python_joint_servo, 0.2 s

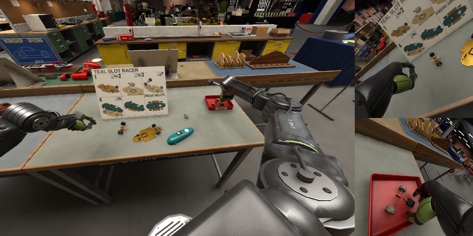R joints 70 65 -76 56 52 -64 66, 524 -663 31, 0 0 -100, 40 -92 0, 29, tips 15 16 124, 16 77 125, 7 43 74, -10 40 65, -22 39 59. L joints 81 39 -78 92 62 -66 35, 589 136 116, 0 1 -100, -94 34 0, 0, tips 33 -78 94, 29 -110 121, 6 -41 64, -10 -38 58, -22 -38 54. Torso joints 415. Base. Head -30 43. Camera 95 -44 529, 63 -37 -69, -50 -86 0
right.servo_j([1.229, 1.142, -1.319, 0.972, 0.902, -1.113, 1.155])
right.gripper.move(0.029)
right.move_thumb(0.015, 0.016, 0.124)
right.move_index(0.016, 0.077, 0.125)
right.move_middle(0.007, 0.043, 0.074)
right.move_ring(-0.010, 0.040, 0.065)
right.move_little(-0.022, 0.039, 0.059)
left.servo_j([1.422, 0.675, -1.357, 1.604, 1.089, -1.156, 0.618])
left.gripper.move(0.000)
left.move_thumb(0.033, -0.078, 0.094)
left.move_index(0.029, -0.110, 0.121)
left.move_middle(0.006, -0.041, 0.064)
left.move_ring(-0.010, -0.038, 0.058)
left.move_little(-0.022, -0.038, 0.054)
torso.move(0.415)
base.move(0.000, 0.000, 0.000)
head.move(-0.528, 0.756)

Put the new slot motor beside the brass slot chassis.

right.servo_j([1.306, 1.174, -1.345, 1.055, 0.906, -1.190, 1.175])
right.move_middle(0.007, 0.044, 0.074)
right.move_little(-0.021, 0.039, 0.059)
left.servo_j([1.420, 0.677, -1.357, 1.605, 1.087, -1.154, 0.619])
left.move_thumb(0.033, -0.079, 0.095)
left.move_middle(0.006, -0.041, 0.063)
left.move_little(-0.022, -0.037, 0.055)
torso.move(0.416)
